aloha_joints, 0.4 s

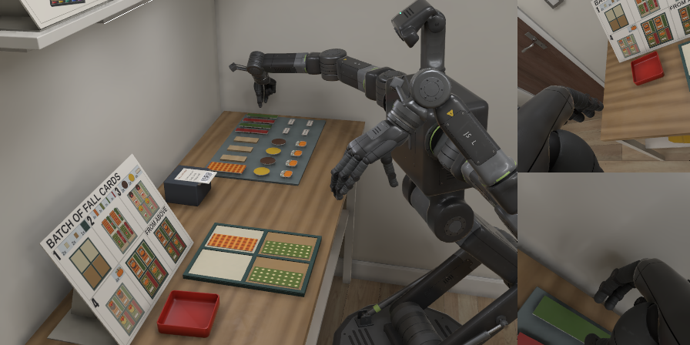R joints 91 77 -92 45 56 -82 88, 338 -820 878, -1 -1 -100, -44 -90 1, 35, tips 15 22 124, 24 72 125, 6 72 125, -10 40 66, -21 39 60. L joints 121 84 -64 110 94 -104 26, 359 420 1169, 0 0 -100, -100 0 0, 96, tips 15 12 123, 21 -106 124, 4 -106 125, -13 -107 122, -28 -104 102. Torso joints 233. Base. Camera 726 1359 1725, -15 -87 -47, -98 18 -3
[2.107, 1.461, -1.113, 1.911, 1.636, -1.816, 0.454, 1.00, 0.015, 0.012, 0.123, 0.021, -0.106, 0.124, 0.004, -0.106, 0.125, -0.013, -0.107, 0.122, -0.028, -0.104, 0.102, 1.583, 1.352, -1.610, 0.788, 0.982, -1.424, 1.540, 0.37, 0.015, 0.022, 0.124, 0.024, 0.072, 0.125, 0.006, 0.072, 0.125, -0.010, 0.040, 0.066, -0.021, 0.039, 0.060, 0.233, 0.000, 0.000, 0.000]

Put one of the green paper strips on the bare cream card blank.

[2.107, 1.461, -1.113, 1.911, 1.635, -1.817, 0.454, 1.00, 0.015, 0.012, 0.123, 0.021, -0.106, 0.124, 0.004, -0.106, 0.125, -0.013, -0.107, 0.122, -0.028, -0.104, 0.102, 1.540, 1.346, -1.613, 0.781, 1.005, -1.391, 1.561, 0.37, 0.015, 0.022, 0.124, 0.024, 0.072, 0.125, 0.006, 0.072, 0.125, -0.010, 0.040, 0.066, -0.021, 0.039, 0.059, 0.233, 0.000, 0.000, 0.000]
